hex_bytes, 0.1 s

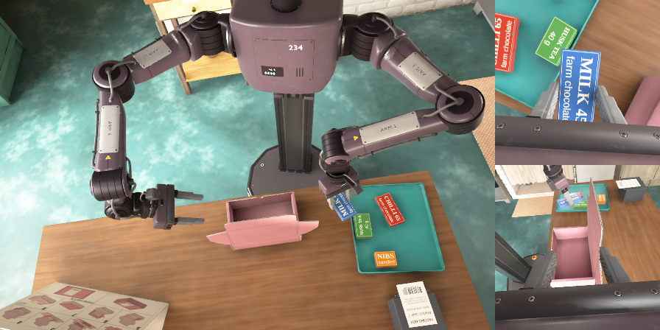R -249 906 360, 84 53 9, 10 0 -99, 59. L 161 1094 438, 12 96 -27, -91 0 -41, 51. Base. Camera 1207, -11 88 47, 99 12 0

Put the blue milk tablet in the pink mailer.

80080080080080080075979A91A7E07E37F48778E4800800800
